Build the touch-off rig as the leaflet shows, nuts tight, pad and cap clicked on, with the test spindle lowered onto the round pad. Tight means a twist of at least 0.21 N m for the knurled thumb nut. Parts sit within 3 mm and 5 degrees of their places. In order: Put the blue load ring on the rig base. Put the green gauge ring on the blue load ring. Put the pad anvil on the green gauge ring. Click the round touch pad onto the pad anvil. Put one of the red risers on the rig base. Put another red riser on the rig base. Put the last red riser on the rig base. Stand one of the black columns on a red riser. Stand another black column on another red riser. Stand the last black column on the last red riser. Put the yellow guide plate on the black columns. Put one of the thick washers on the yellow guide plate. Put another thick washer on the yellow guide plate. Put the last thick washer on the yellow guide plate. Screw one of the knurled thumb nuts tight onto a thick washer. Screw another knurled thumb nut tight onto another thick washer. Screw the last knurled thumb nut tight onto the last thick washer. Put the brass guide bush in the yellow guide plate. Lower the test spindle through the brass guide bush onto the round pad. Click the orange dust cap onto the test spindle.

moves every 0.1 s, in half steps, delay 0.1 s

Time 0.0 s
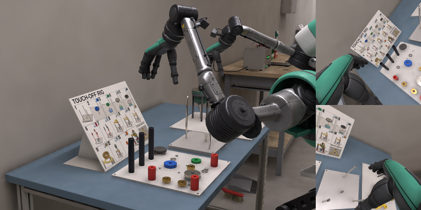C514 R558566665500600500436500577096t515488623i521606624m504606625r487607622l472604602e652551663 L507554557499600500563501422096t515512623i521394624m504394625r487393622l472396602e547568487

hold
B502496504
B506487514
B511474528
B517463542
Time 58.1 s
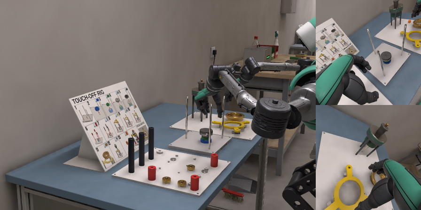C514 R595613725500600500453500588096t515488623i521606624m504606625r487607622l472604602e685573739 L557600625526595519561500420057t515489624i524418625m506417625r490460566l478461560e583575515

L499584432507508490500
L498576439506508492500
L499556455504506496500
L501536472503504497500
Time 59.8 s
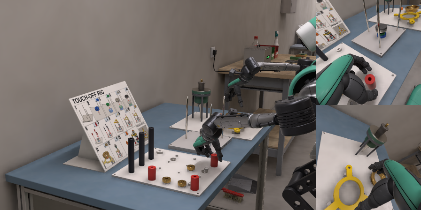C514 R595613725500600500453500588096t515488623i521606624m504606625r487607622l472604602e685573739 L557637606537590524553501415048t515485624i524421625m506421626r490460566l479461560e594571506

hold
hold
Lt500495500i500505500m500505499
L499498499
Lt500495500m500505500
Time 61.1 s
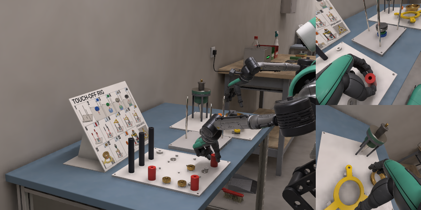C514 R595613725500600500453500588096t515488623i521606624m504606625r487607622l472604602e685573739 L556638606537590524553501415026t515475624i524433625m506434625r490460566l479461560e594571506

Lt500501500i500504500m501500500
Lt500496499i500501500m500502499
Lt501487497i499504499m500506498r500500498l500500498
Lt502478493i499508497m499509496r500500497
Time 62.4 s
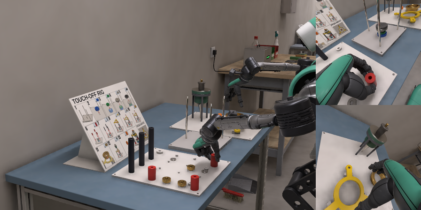C514 R595613725500600500453500588096t515488623i521606624m504606625r487607622l472604602e685573739 L556638606537590524553501415020t516472624i524436625m506436625r490460559l479460553e594571506

L498456504
L492434524
L483428557i498511496r499499499l500499499
L476430583
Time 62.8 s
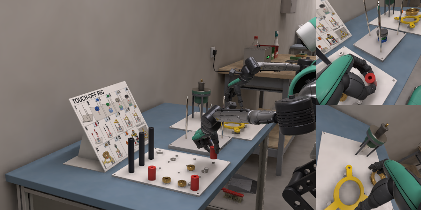C514 R595613725500600500453500588096t515488623i521606624m504606625r487607622l472604602e685573739 L556629610537590524553501415020t516471624i524436625m506436625r490459557l478459551e594570506

L473430591e433540557
L472430593r500498499e431530567
L473430591e433522574
L475432590
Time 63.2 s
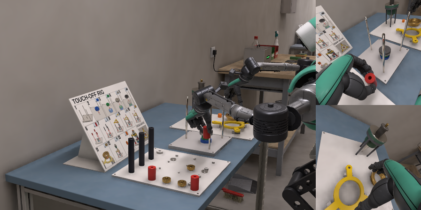C514 R595613725500600500453500588096t515488623i521606624m504606625r487607622l472604602e685573739 L550615628537590523553500415020t515472624i524436625m506437625r490457556l478458551e582579517

L476432591
L473430591
L473430591
L473432591
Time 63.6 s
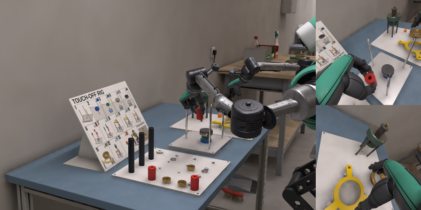C514 R595613725500600500453500588096t515488623i521606624m504606625r487607622l472604602e685573739 L545601647537590523553500415020t515472624i524436625m506437625r490457555l478458551e569581536

L475432590
L475432590
L475432590
L476442588e490456600
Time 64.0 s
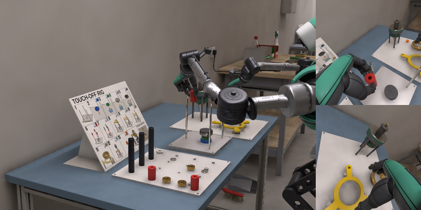C514 R595613725500600500453500588096t515488623i521606624m504606625r487607622l472604602e685573739 L540588664537590523553500415020t515472624i524436625m506437625r490457555l478458551e562577557

L476460583
L481486562
L489516532
L494524508
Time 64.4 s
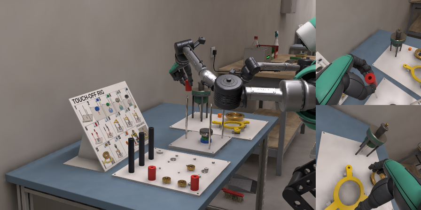C514 R595613726500600500453500588096t515488623i521606624m504606625r487607622l472604602e685573739 L536580681537590523552500415020t515472624i524436625m506437625r490457555l478458551e561570577

L499516499
hold
hold
hold
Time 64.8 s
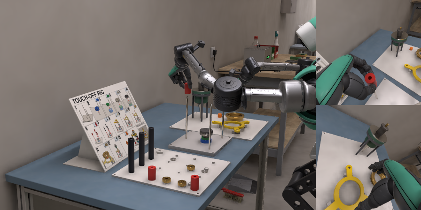C514 R595613725500600500453500588096t515488623i521606624m504606625r487607622l472604602e685573739 L535583682536590524553501415020t515472624i524436625m506437625r490457555l478458551e561571577

L499500499
L499504499498500504500
L500508497497500506500
L501510499498500504500
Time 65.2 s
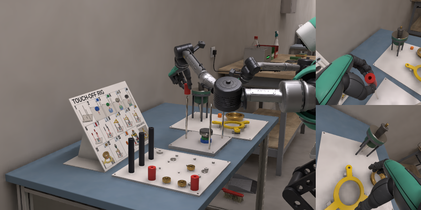C514 R595613725500600500453500588096t515488623i521606624m504606625r487607622l472604602e685573739 L535584682535591523553501415020t515472624i524436625m506437625r490457555l478458551e561572577

L500510497
L501510499
L500510500
L500508500
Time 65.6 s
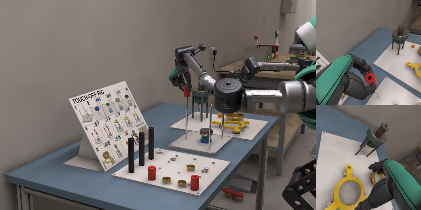C514 R595613725500600500453500588096t515488623i521606624m504606625r487607622l472604602e685573739 L535587682534591523553501415020t515472624i524436625m506437625r490457555l478458551e561573576

L500506500
hold
hold
hold
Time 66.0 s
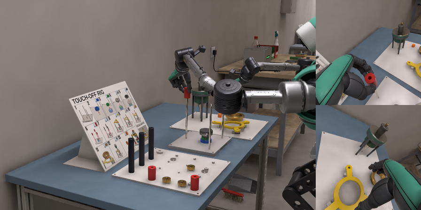C514 R595613725500600500453500588096t515488623i521606624m504606625r487607622l472604602e685573739 L535588682534591523553502415020t515472624i524436625m506437625r490457555l478458551e561573576

L501524499
L501554499
L501578499
L500584500e503532486
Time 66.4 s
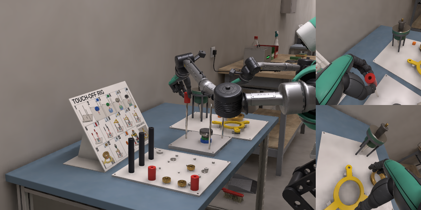C514 R595613725500600500453500588096t515488623i521606624m504606625r487607622l472604602e685573739 L535595682534591523553502415020t515472624i524436625m506437625r490457555l478458551e561576575

L499588499
L500588500
L501590499t503478493
L500588500
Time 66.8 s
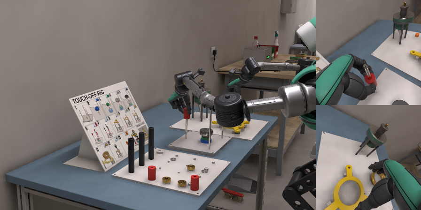C514 R595613725500600500453500588096t515488623i521606624m504606625r487607622l472604602e685573739 L535614682534591523553501415020t515472624i524436625m506437625r490457555l478458551e562584573

L500586500
L500580500
L501560499e506520500
L501538499
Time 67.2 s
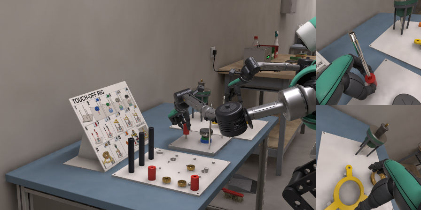C514 R595613725500600500453500588096t515488623i521606624m504606625r487607622l472604602e685573739 L534632682534591523553501415020t516472624i524436625m506437625r490457555l478458551e564592573

L499516499
L500506500
hold
hold
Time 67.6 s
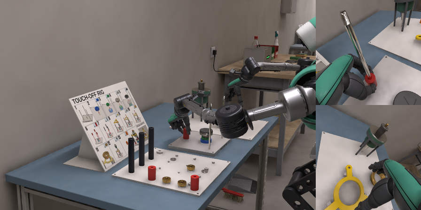C514 R595613725500600500453500588096t515488623i521606624m504606625r487607622l472604602e685573739 L534635682534591523553502415020t516472624i524436625m506437625r490457555l478458551e565594573

Lt502483495i498509497m500508497
L500496497t501494499i499503499m500503499
L499494499t500501500i500499500m500499500
L497486497t500501500i500499500
L492464494500498500500t500501500i500498500m500498500
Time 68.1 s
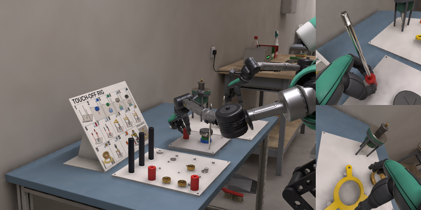C514 R595613725500600500453500588096t515488623i521606624m504606625r487607622l472604602e685573739 L534635682534591523553502415023t516474625i524435625m506436625r490457555l478458551e565594573

L488442490500496500500t500502500i500498500m500497500
L489416491500490500500t500505500i500495500m500493500r500501501l500501501
L496398496500484500500t499504500r500501502
L500388497500478500500r500502506l501502505e486448488
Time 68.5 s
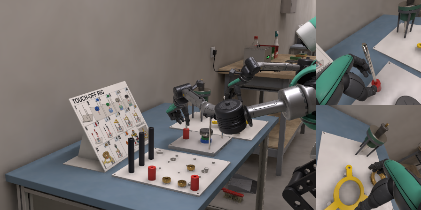C514 R595613725500600500453500588096t515488623i521606624m504606625r487607622l472604602e685573739 L532621680533591525557502418031t516477625i524431625m506431625r490457556l478459551e563589571

L501386499500478500500r500501504l501501504e489444491
L501386499500478500500r500502507l501501506e492446500
L500392494501480499500r500501505e494452500
L494430464500478497500r500501504l500501504e498470472
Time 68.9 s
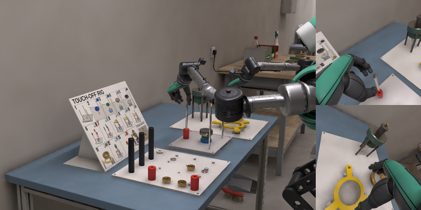C514 R595613725500600500453500588096t515488623i521606624m504606625r487607622l472604602e685573739 L532601680529591529568502427035t515478625i524429625m506428625r490459562l479460556e561579569

L481472430499478499500r500500502e502488441
L472506406500478500500e508504418
L469524397501478499500e516512409
L469532397501478499500e521512409
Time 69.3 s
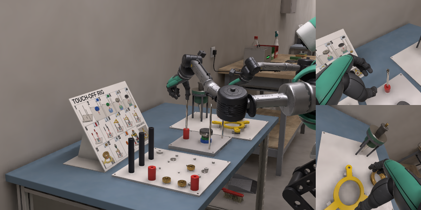C514 R595613725500600500453500588096t515488623i521606624m504606625r487607622l472604602e685573739 L528593665523591535580502441035t515478625i524429625m506428625r490460566l478461560e561575559

L471534399500480500500
L471536399499480499500
L471534396500480497500
L471534396501478499500
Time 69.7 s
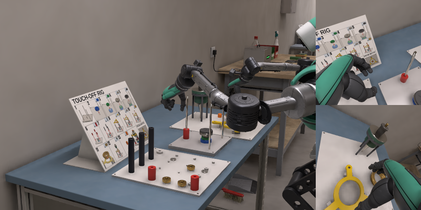C514 R595613725500600500453500588096t515488623i521606624m504606625r487607622l472604602e685573739 L521601645518590539589502454035t515478625i524429625m506428625r490460566l478461560e567577540

L471532396500478500500
L469532397500480500500
L469534397499480499500
L469534397499478499500
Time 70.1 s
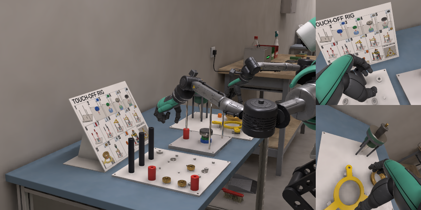C514 R595613725500600500453500588096t515488623i521606624m504606625r487607622l472604602e685573739 L514608623512590542595502468035t515478625i524429625m506428625r490460566l478461560e575577525

L471534399500478500500
L471534399501478499500
L472534397501478499500
L469532397500478500500
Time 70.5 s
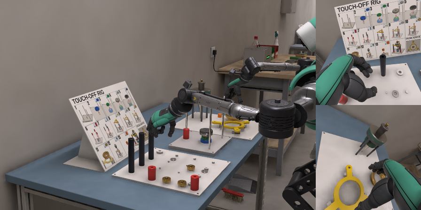C514 R595613725500600500453500588096t515488623i521606624m504606625r487607622l472604602e685573739 L507615602507590544599501484035t515478625i524429625m506428625r490460566l478461560e584575514

L469532397500478500500
L472532406500480500500
L476528416500482500500
L483520439500488500500
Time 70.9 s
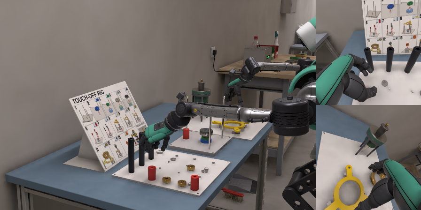C514 R595613725500600500453500588096t515488623i521606624m504606625r487607622l472604602e685573739 L501622582500589545600501498035t515478625i524429625m506428625r490460566l478461560e592572508

L490512460500492500500
L495506483
hold
hold
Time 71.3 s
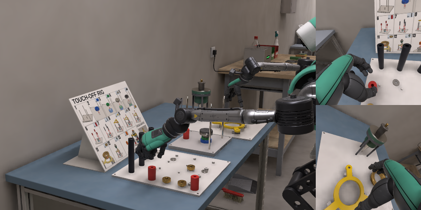C514 R595613725500600500453500588096t515488623i521606624m504606625r487607622l472604602e685573739 L498624575498589545600501503035t515478625i524429625m506428625r490460566l478461560e594570507

hold
L501520501
L501542501497500500500
L501552501
L499548501
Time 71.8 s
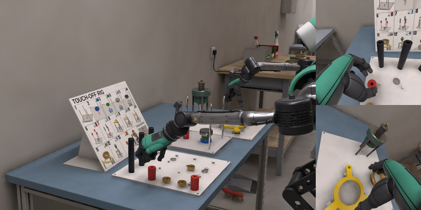C514 R595613725500600500453500588096t515488623i521606624m504606625r487607622l472604602e685573739 L498628575498590544600500503035t515478625i524429625m506428625r490460566l478461560e593571507

L500540500
L500530500
L500516500
hold
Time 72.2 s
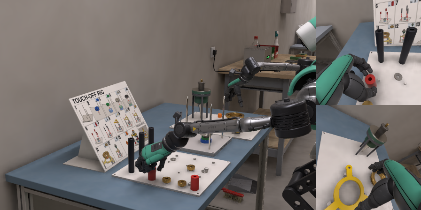C514 R595613725500600500453500588096t515488623i521606624m504606625r487607622l472604602e685573739 L498637575498590544600500503035t515478625i524429625m506428625r490460566l478461560e592573508

hold
hold
Lt500494500i500505500m500505500
hold
Lt500494500i499505500m500505500
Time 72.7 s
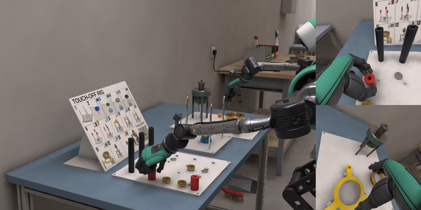C514 R595613725500600500453500588096t515488623i521606624m504606625r487607622l472604602e685573739 L498638575498590544600501503030t515476625i524431625m506431625r490460566l478461560e592573508

Lt500498500i499505500m500505500
Lt499500500i500505500m500505500
Lt500499500i500501500m500501500
Lt501489497i500503499m500503498r500500499l501500499
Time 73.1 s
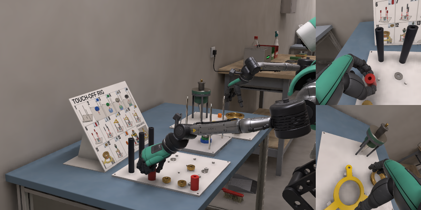C514 R595613725500600500453500588096t515488623i521606624m504606625r487607622l472604602e685573739 L498638575498590544600501503024t515475625i524436626m506436626r490460566l478461560e592573508

L503500500t502479494i499506498m500506497r500500497l501500497
Lt502475492i498510497m499510496
Lr500500497l501500497
Li498512496m499512495r500500497l501499497
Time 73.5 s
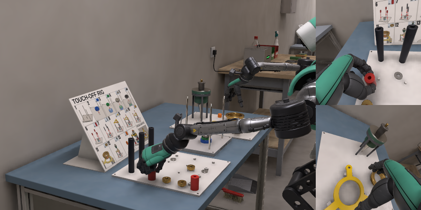C514 R595613725500600500453500588096t515488623i521606624m504606625r487607622l472604602e685573739 L498638575498590544600501503020t515471624i524436626m506435625r490460563l479461557e592573508

hold
Lr500500497l500500498
Lm500511496r500500497l500500498
hold
L500484500
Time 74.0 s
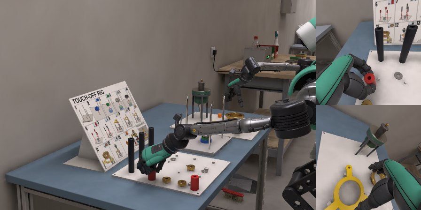C514 R595613725500600500453500588096t515488623i521606624m504606625r487607622l472604602e685573739 L498638575498590544600501503020t515471624i524436625m506436625r490460559l479461554e592573508

L501456501r500499498l500499498
L501424504500498500500
L505400506
L508388509500498500500r499498499l500499499
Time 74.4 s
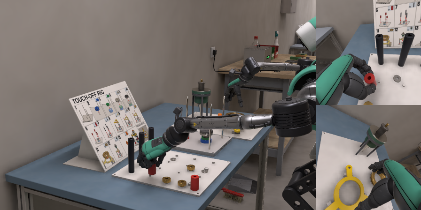C514 R595613725500600500453500588096t515488623i521606624m504606625r487607622l472604602e685573739 L498630575498590544600500504020t515471624i524436625m506436625r490460557l479460552e593572507

L508386512500498500500
L515390522500496500500
L526398536
L538414555500498500500
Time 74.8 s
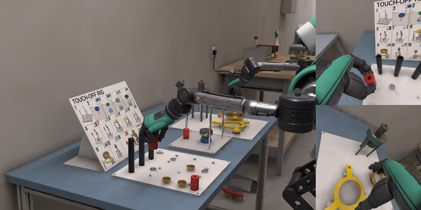C514 R595613725500600500453500588096t515488623i521606624m504606625r487607622l472604602e685573739 L501607578497590543600501506020t515471624i524436625m506436625r490458556l478459551e595568506

L549436572500498500500
L558456585
L562470590501498499500e468508519
L564480591e464506526
